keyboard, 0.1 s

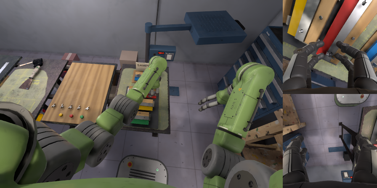R 373 576 273, 0 100 0, -99 0 17, 126, tips 18 -74 147, 18 74 147, -18 74 147, -18 -74 147. L 62 727 468, -9 99 -4, -39 0 92, 29, tips 19 23 147, 18 -22 147, -18 -22 147, -18 22 147. Base. Camera 780, 0 85 53, 100 0 0

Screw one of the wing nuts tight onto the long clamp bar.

L> d1 r1 s1 q3 z3
